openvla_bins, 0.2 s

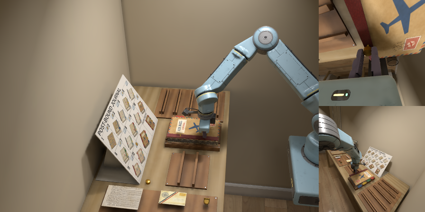R 202 113 1747, 5 80 60, 18 -59 78, 19. Base. Camera 1240, -5 -79 -61

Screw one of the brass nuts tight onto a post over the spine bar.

126 130 131 128 128 128 0 128 128 128
